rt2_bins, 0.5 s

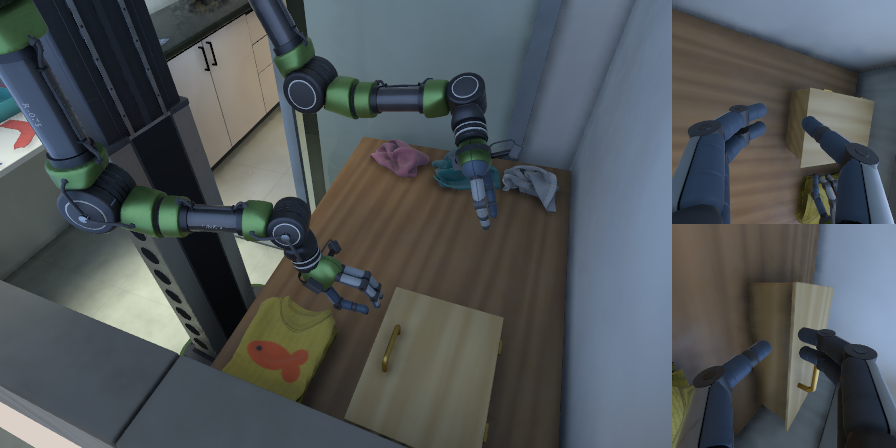R 514 -70 116, 83 13 -55, 53 17 83, 30, tips 0 -23 145, 12 24 146, -12 24 146. L 672 138 241, 41 -30 -86, 12 -92 37, 39, tips 0 29 146, 12 -27 147, -12 -27 147. Base. Camera 738 -506 813, -39 61 -69, 87 48 -7

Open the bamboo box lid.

0 144 131 126 135 124 117 198 128 125 130 128 129 130 128 128 129 128 128 128 128 128 128 177 128 128 128 128 128 128 128 128 128 128 128 128
